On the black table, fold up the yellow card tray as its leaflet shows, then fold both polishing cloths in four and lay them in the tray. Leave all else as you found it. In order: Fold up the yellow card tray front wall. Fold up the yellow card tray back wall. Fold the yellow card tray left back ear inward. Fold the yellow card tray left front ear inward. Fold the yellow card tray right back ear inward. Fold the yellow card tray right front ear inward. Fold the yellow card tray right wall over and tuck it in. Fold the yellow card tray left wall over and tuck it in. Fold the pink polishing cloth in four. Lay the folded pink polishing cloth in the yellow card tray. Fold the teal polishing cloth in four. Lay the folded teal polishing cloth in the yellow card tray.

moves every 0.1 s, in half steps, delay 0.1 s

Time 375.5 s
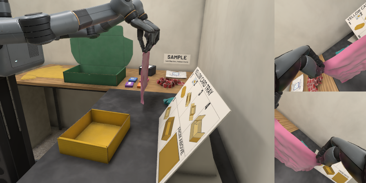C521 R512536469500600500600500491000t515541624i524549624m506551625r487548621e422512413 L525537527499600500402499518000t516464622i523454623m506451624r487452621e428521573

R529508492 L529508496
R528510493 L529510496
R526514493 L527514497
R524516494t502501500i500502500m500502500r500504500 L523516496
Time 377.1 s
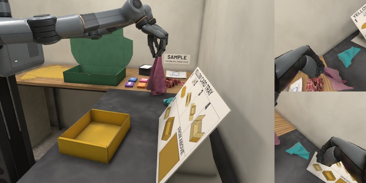C521 R522541467500600500600500491000t516542624i524552625m506551624r487552621e423513421 L535543526500600500402500518000t516464622i523454623m506451624r487452621e432522564

hold
hold
hold
hold
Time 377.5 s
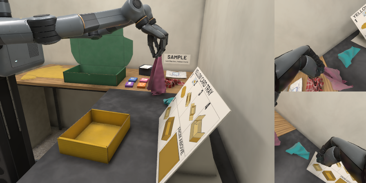C521 R523541467500600500600500491000t516541624i524552625m506551624r487552621e423513421 L535543526500600500402500518000t516464622i523454623m506451624r487452621e432522564

hold
Ri500498500
hold
Rt501503499
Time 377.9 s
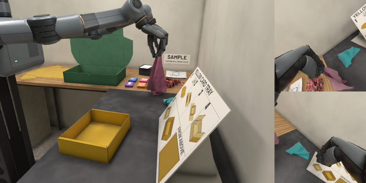C521 R522541467500600500600500491000t516541624i524552625m506551624r487552621e423513421 L535543526500600500402500518000t516464622i523454623m506451624r487452621e432522564

Rt501502499i500499499
Ri500499499
Rt501503499i500499499
Rt501504499
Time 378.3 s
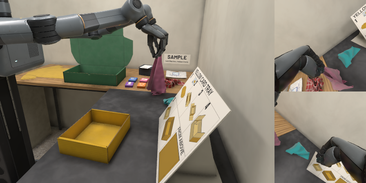C521 R522541467500600500600500491000t516541623i524552625m506551624r487552621e423513421 L535543526500600500402500518000t516464622i523454623m506451624r487452621e432522564

hold
hold
hold
hold
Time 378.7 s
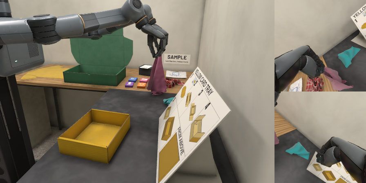C521 R522541467500600500600500491000t516541623i524552625m506551624r487552621e423513421 L535543526500600500402500518000t516464622i523454623m506451624r487452621e432522564

hold
hold
hold
hold
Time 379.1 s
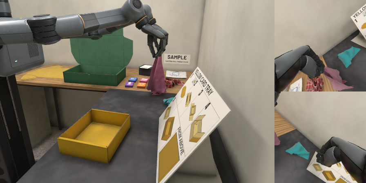C521 R522541467500600500600500491000t516541623i524552625m506551624r487552621e423513421 L535543526500600500402500518000t516464622i523454623m506451624r487452621e432522564

hold
hold
hold
hold
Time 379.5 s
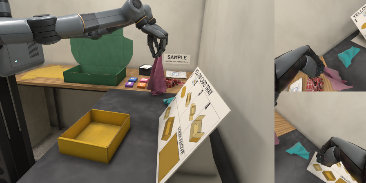C521 R522541467500600500600500491000t516541623i524552625m506551624r487552621e423513421 L535543526500600500402500518000t516464622i523454623m506451624r487452621e432522564

hold
hold
hold
hold
hold
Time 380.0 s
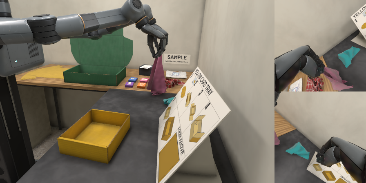C521 R522541467500600500600500491000t516541623i524552625m506551624r487552621e423513421 L535543526500600500402500518000t516464622i523454623m506451624r487452621e432522564

hold
hold
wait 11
R489504494506500500500t501502499i500499500m500500499r500501500 L489480494500508500500
R480508486515498499500t500492501i501508502m500507501r499509501 L479460488500518500500
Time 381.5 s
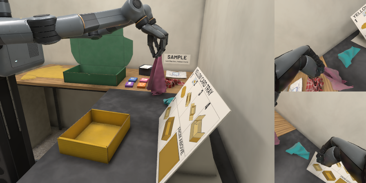C521 R522541467500600501600500491000t516541623i524552625m506551624r487552621e422514419 L535543526499600500402499519000t516464622i523454623m506451624r487452621e432522565

R474510479520496499500t500477501i502519501m500518501r498523501e490522426 L474448484501520498500e495478513
R471510481522496500500t500474500i502524500m500528501r498526500 L473450481500520500500
R473512481522498500500t500478499i502521499m500521500r499516499 L475454482500520500500
R474514484522498500500t500489499m500512499r499509499 L476458485500522500500
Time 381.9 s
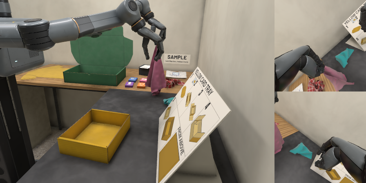C521 R517543463501599515600500493037t516519624i526573626m506574625r485575622e420520404 L530532522500600500406500533000t516464622i523454623m506451624r487452621e431518566

R475516486522496500500 L477462487499522502500
R475516486522496500500t501499500 L477466487499522502500
R476516485522496500500m500501500 L478474483500520500500
R476516485523496500500 L480482484500520500500
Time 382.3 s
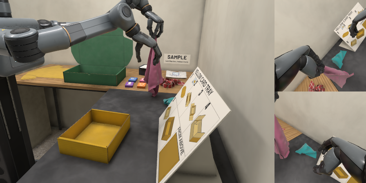C521 R511546461501595530600500495052t517512623i527581625m506581624r484581621e415527393 L525525519500600500412500548000t516464622i523454623m506451624r487452621e431515566

R477518487523496500500 L482488487500522500500
R477520487522496500500 L482488487500522500500
R479520488522496500500 L482490487500522500500
R479518488522496500500 L480490484500522500500
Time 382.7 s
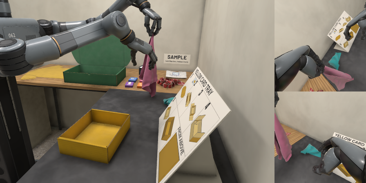C521 R506550458501589545600500498052t517512623i527581625m506581625r484581621e409534385 L521522516500600500421500561000t516464622i523454623m506451624r487452621e431515566

R479520488521496501500 L482490485500522500500
R481522489521498501500 L482490485500520500500
R482522491523498502500e473522475 L483492487499520502500
R483522489521498501500e472522477 L483494487499520502500
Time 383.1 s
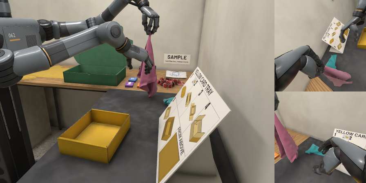C521 R502554456500581559600500500052t517512623i527581625m506581625r484581621e403540379 L517520513500600500431500573000t516464622i523454623m506451624r487452621e432514566

R483522489521496501500 L484494485500520500500
R482524491521496501500 L484492485500520500500
R484524492521498501500 L486494486500520500500
R484524492519498501500 L488496487500520500500
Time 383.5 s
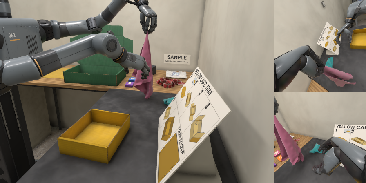C521 R498558455497571571600501503052t517512623i527581625m506581625r484581621e397546376 L514519510500600500443500582000t516464622i523454623m506451624r487452621e432514564

R486524492519498501500 L489496489500520500500
R486524492519496501500 L489494489499518502500
R487524495517496500500 L489496489499516502500
R487524495517498500500 L490498488500516500500
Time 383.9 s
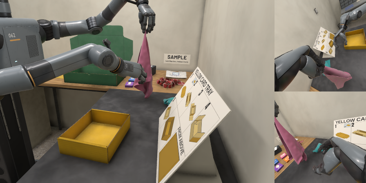C521 R495563454495560580600501505052t517512623i527581625m506581625r484581621e392552374 L512518508499600500455500589000t516464622i523454623m506451624r487452621e433513562

R489524496517498500500 L491498490500516500500
R489522494515498501500 L491498490500516500500
R491522495515498501500 L493498491500516500500
R491520495515500501500 L495498492500514500500
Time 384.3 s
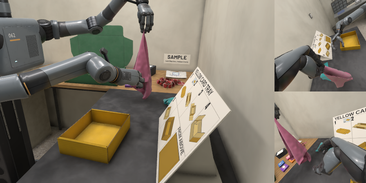C521 R493568453494551586600500507052t517512623i527581625m506581625r484581621e388557375 L510518505500600500466500594000t516464622i523454623m506451624r487452621e434513560

R493520497513500500500 L494498493500512500500
R493516497511498500500 L494500493500510500500
R496510500 L497500497500506500500
hold
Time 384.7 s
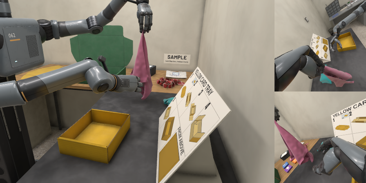C521 R491571452493543590600500508052t517512623i527581625m506581625r484581621e386560376 L509518504500600500474500597000t516464622i523454623m506451624r487452621e435513558

R500500500
hold
hold
hold
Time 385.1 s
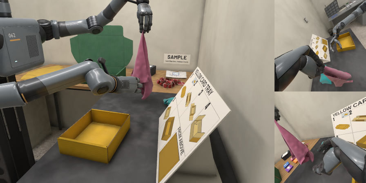C521 R491572452493543590600500508052t517512623i527581625m506581625r484581621e386560376 L509518504500600500475500597000t516464622i523454623m506451624r487452621e435513558

hold
hold
hold
hold
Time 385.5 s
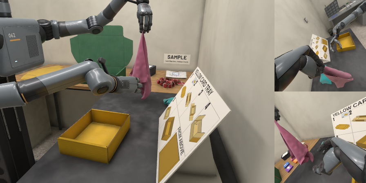C521 R491572452493543590600500508052t517512623i527581625m506581625r484581621e386560376 L509518504500600500475500597000t516464622i523454623m506451624r487452621e435513558

hold
hold
hold
hold
